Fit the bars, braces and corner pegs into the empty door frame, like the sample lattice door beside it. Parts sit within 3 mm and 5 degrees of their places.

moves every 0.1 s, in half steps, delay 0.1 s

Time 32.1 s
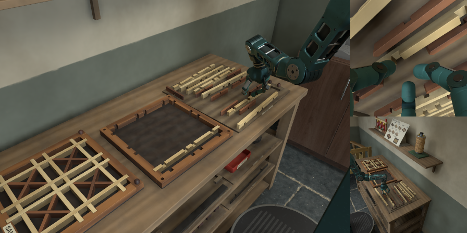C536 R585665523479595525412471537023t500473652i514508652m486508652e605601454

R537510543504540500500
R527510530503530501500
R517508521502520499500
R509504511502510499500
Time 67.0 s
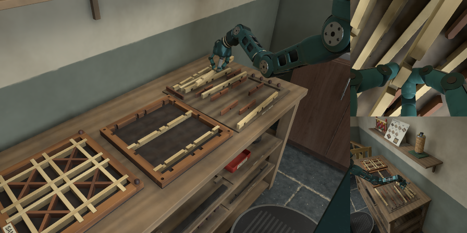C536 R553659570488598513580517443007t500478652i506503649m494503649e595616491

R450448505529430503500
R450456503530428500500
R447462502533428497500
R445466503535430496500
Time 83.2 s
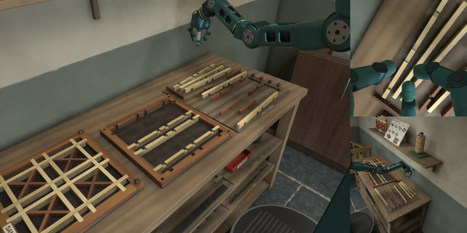C536 R528628581496596526575520437023t500473652i514508652m486508653e576589498

R500546500e500546500
R500542500e500544500
R500544500e500544500
R500542500e500544500
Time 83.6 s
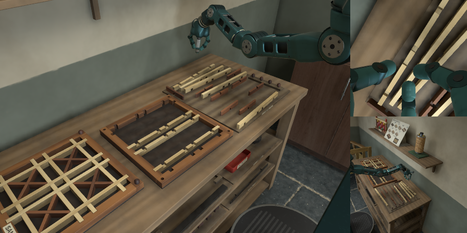C536 R528638581496596526575520437023t500473652i514508652m486508653e576598498

R500544500e500544500
R500542500e500544500
R500544500e500544500
R500546500e500546500
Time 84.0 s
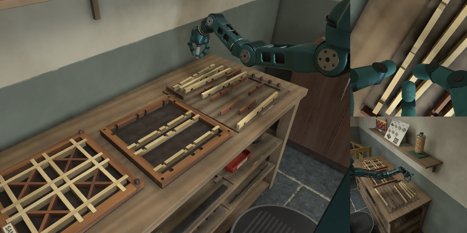C536 R528647581496596526575520437023t500473652i514508652m486508653e576607498

R499546498e500546500
R499542498e500544500
R500540500e500542500
R500542500e500542500
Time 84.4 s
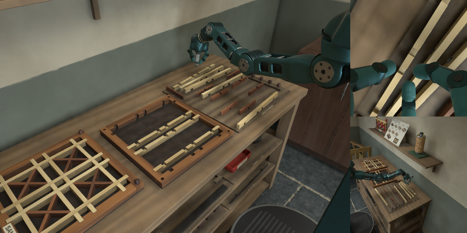C536 R528656581496596526575520437023t500473652i514508652m486508653e576617498

R500542500e500542500
R500542500e500542500
R500536500e500540500
R500528500e499538503
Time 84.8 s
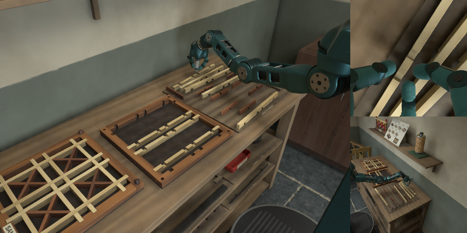C536 R528665581496596526575520437023t500473652i514508652m486508653e576626498

R500518500e499526503
R500510500
hold
hold
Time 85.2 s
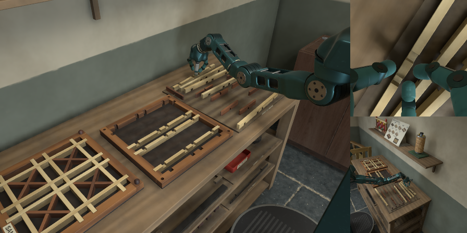C536 R528668581496596527575521437023t500473652i514508652m486508653e576631499

hold
hold
hold
R504500505505500496500
R508498510510500492500
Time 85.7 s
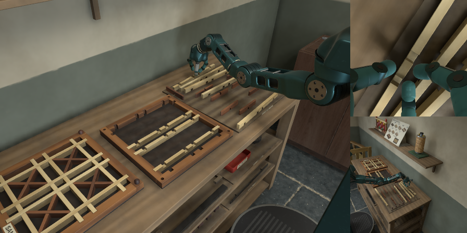C536 R528669581496596527575520437023t500473652i514508652m486508653e576631499

R506500510510502492500
R504502509508502494500
R502502506
R503500501501500497500
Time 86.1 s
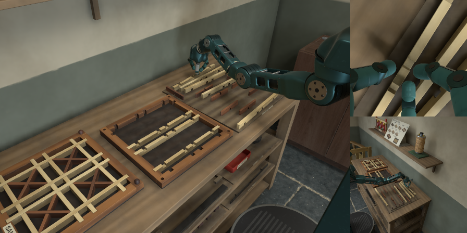C536 R530669583501594533576521438023t500473652i514508652m486508653e575632498

hold
hold
R500504500
R498510501
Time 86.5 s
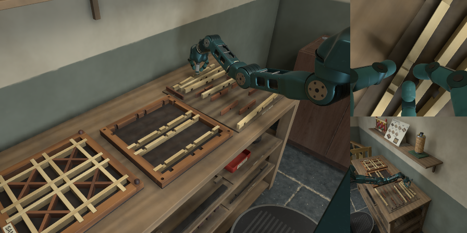C536 R530668583502594533576520438023t500473652i514508652m486508653e575632498

R498514501
R500514500
R500512500
R501508502
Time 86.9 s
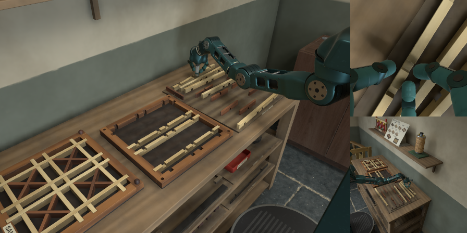C536 R530671583502594533576520438023t500473652i514508652m486508653e575632498

R497504503
R493500505
R492498506
R493500505
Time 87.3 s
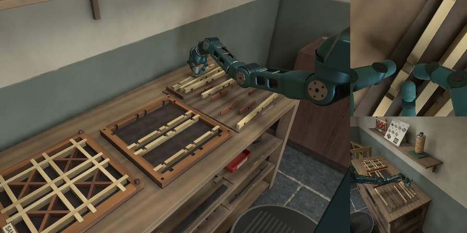C536 R529672584502594533576520438023t500473652i514508652m486508653e574631498

R497498503
R502492499
R504484498
R502478499
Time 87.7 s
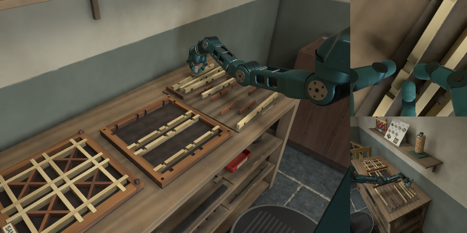C536 R528671584502594533576520438023t500473652i514508652m486508653e574629498

R500480500
R500488500
hold
R500498500
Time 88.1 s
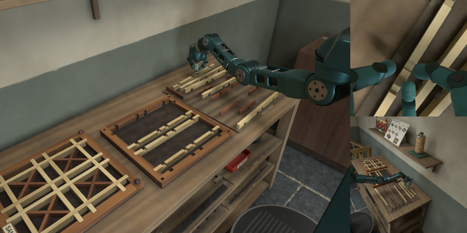C536 R529667585502594533576520438023t500473652i514508652m486508653e574628499

hold
hold
R497504493495498504500
R496506484490498508500
R498506484490498508500
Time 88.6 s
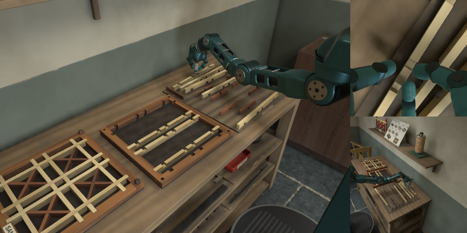C536 R528668583500595531576520438023t500473652i514508652m486508653e574628499

R497506488494498507500
hold
R499502498498500501500
hold
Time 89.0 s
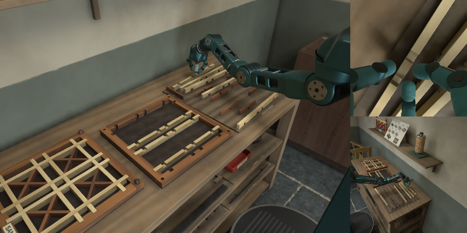C536 R528669581496596527576521438023t500473652i514508652m486508653e575631499

hold
R502498506505500496500
R506496510510502492500
R507496512510502492500
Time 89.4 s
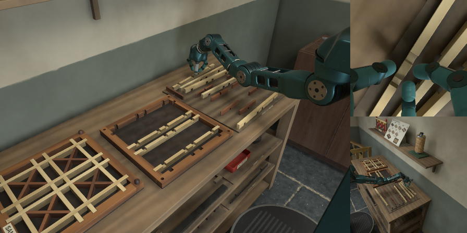C536 R528669582498596529576520438023t500473652i514508652m486508653e575630499

R506500508507502495500
R502500506
R501500502502500499500
hold
